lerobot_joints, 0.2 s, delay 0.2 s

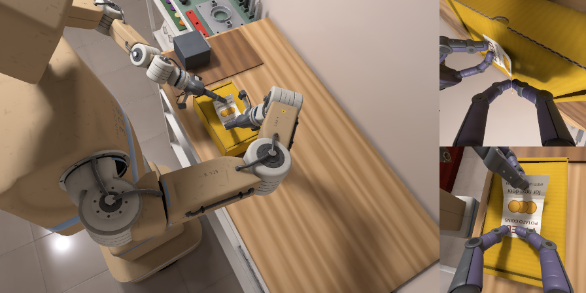R joints 80 13 -94 60 -64 23 137, 431 -59 89, -17 50 -85, 99 8 -15, 9, tips 0 -15 146, 0 11 145. L joints 43 29 -83 112 5 -54 18, 439 27 107, 70 -47 -54, 2 76 -65, 0, tips 0 4 145, 0 -8 146. Torso joints 586. Base. Camera 94 -452 936, 27 36 -90, 86 -50 6
{"right_j1.pos": 80.5, "right_j2.pos": 13.4, "right_j3.pos": -94.3, "right_j4.pos": 60.3, "right_j5.pos": -63.5, "right_j6.pos": 22.7, "right_j7.pos": 137.2, "right_grip.pos": 8, "right_thumb_x.pos": 0.0, "right_thumb_y.pos": -14.9, "right_thumb_z.pos": 146.0, "right_index_x.pos": 0.0, "right_index_y.pos": 11.2, "right_index_z.pos": 144.8, "left_j1.pos": 43.1, "left_j2.pos": 29.3, "left_j3.pos": -83.4, "left_j4.pos": 112.4, "left_j5.pos": 5.1, "left_j6.pos": -54.1, "left_j7.pos": 17.9, "left_grip.pos": 0, "left_thumb_x.pos": 0.0, "left_thumb_y.pos": 4.5, "left_thumb_z.pos": 145.5, "left_index_x.pos": 0.0, "left_index_y.pos": -7.8, "left_index_z.pos": 145.8, "t1.pos": 585.5, "forward.pos": 0.0, "left.pos": 0.0, "turn_left.pos": 0.0}

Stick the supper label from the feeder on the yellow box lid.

{"right_j1.pos": 81.2, "right_j2.pos": 13.0, "right_j3.pos": -92.8, "right_j4.pos": 61.8, "right_j5.pos": -64.8, "right_j6.pos": 21.7, "right_j7.pos": 139.4, "right_grip.pos": 15, "right_thumb_x.pos": 0.0, "right_thumb_y.pos": -15.1, "right_thumb_z.pos": 146.1, "right_index_x.pos": 0.0, "right_index_y.pos": 21.1, "right_index_z.pos": 150.1, "left_j1.pos": 43.1, "left_j2.pos": 29.3, "left_j3.pos": -83.4, "left_j4.pos": 112.4, "left_j5.pos": 5.0, "left_j6.pos": -54.1, "left_j7.pos": 17.9, "left_grip.pos": 0, "left_thumb_x.pos": 0.0, "left_thumb_y.pos": -2.4, "left_thumb_z.pos": 142.4, "left_index_x.pos": 0.0, "left_index_y.pos": 4.5, "left_index_z.pos": 140.9, "t1.pos": 585.3, "forward.pos": 0.2, "left.pos": -0.1, "turn_left.pos": 0.0}
